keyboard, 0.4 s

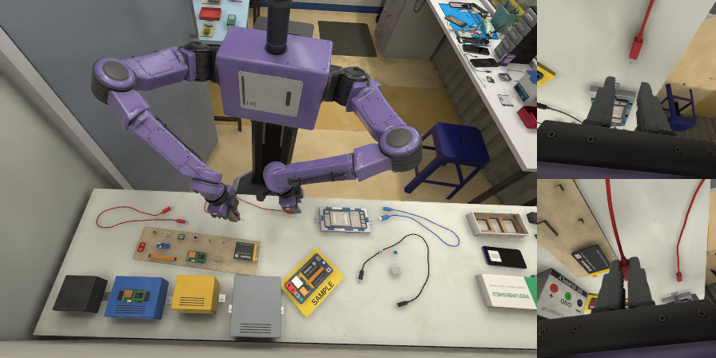R -80 819 345, 30 95 -9, 27 0 96, 11. L 139 857 405, 41 91 -2, 5 0 100, 30. Base. Camera 931, 4 86 51, 100 -4 0

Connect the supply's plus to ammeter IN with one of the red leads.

R> a1 r1 s1 x11 L> a9 f1 w2
